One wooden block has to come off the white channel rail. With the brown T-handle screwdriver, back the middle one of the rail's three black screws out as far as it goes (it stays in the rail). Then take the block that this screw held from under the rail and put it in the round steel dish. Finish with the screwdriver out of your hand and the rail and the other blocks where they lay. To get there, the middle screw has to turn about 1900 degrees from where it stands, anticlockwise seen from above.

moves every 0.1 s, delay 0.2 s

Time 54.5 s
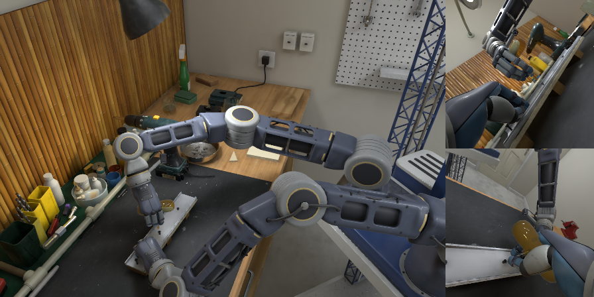C536 R454678412506600504525502403000t515533603i518547605m503537603r490538601e517632472 L448689396459574553544567441000t512459602i518456606m504457606r490462602e538627380

R502498499498552500500
R502499500499548501500 L502507500
R502500500500543501500
R502499499500539501500
R502499499499536500500
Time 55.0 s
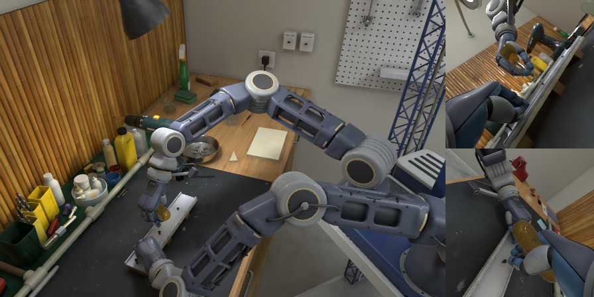C536 R455678412506600497435502424000t515533603i518547605m503537603r490538601e530608481 L448689396459574553544568441000t512459602i518456606m504457606r490462602e538627380

R502499499499535500500e513444437
R501499500500534500500
R501497499500534501500
R501496500500535501500e511477431
R501496499500539501500t501513495m500498499e507490445
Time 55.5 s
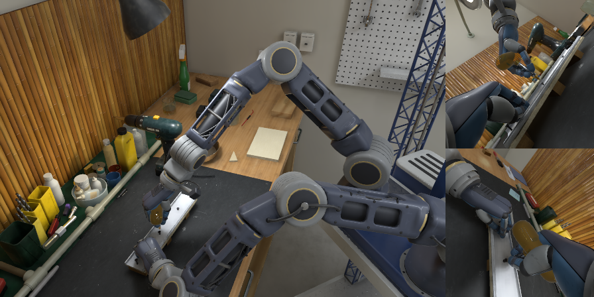C536 R455679412503600494402502480000t515533603i518547605m503537603r490538601e537581447 L448689396459574553544568441000t512459602i518456606m504457606r490462602e538627380

R500499500500544500500 L501507501
R500499499501550500500
R500500499501555500500
R501500498501557500500
R501501498500558499500e477529474
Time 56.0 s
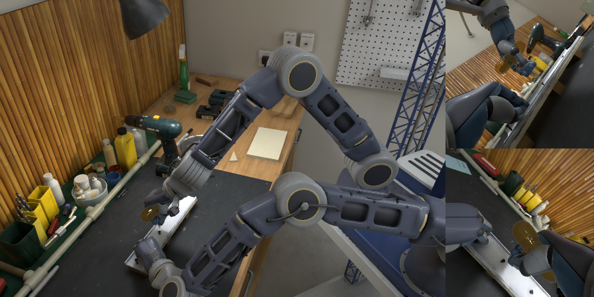C536 R455678412498600493412501548000t515533603i518546605m503537602r491538601e538579428 L448689396459574553544567441000t512459602i518456606m504457606r490462602e538627380

R501501499500558499500
R501501499500558499500
R501501498500558499500e471547486
R501501499500557499500
R501500501500550499500
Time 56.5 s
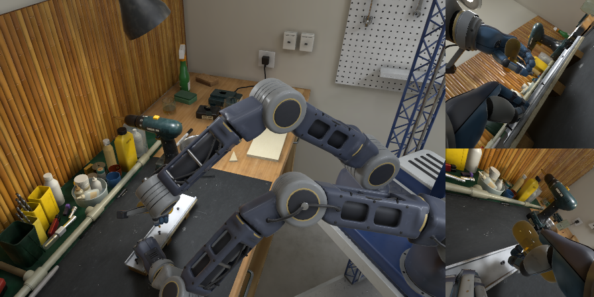C536 R454678412492600498500502600000t515533603i518546605m503537602r491538601e527594414 L448689396459574553544568441000t512459602i518456606m504457606r490462602e538627380

R501499500500538500500
R500499501500523500500
R501499500500509499500
R501499500500502500500 L502507500
hold
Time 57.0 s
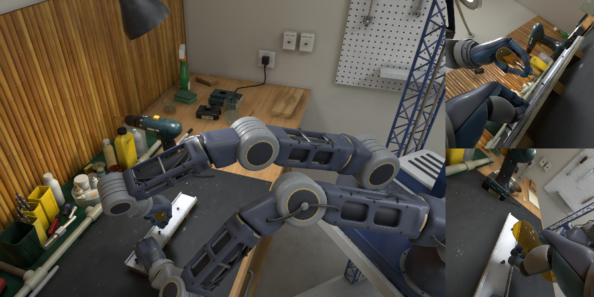C536 R454678411494600504571501570000t515533603i518546605m503537602r491538601e516615412 L448689396459574553544568441000t512459602i518456606m504457606r490462602e538627380

R501499501500500500500
R500500501500503501500
R499503501500507502500
R499504501500507502500
R500504501500504501500
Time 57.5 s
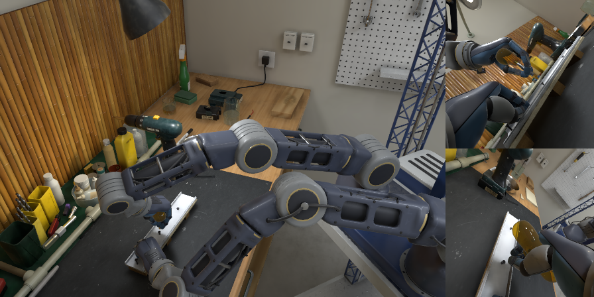C536 R454678411494600504574502567000t515533603i518546605m503537602r491538601e515617412 L448689396459574553544568441000t512459602i518456606m504457606r490462602e538627380

R501504501 L502507501
R501504500
R501504500
R501503500t502513495
R501502500
